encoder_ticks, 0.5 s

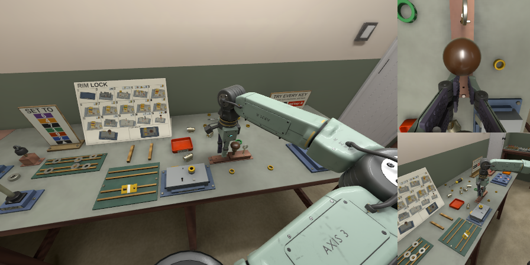R joints 81 109 -84 108 -70 90 -60, 649 -188 52, 0 0 -100, -100 2 0, 14. Torso joints 548. Base. Camera 241 -14 490, 78 -13 -61, -16 -99 0
2966,3286,1096,3276,1247,3070,1361,14,548,0,0,2048

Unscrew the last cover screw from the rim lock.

2995,3315,1182,3395,1315,3086,1982,14,549,0,0,2048
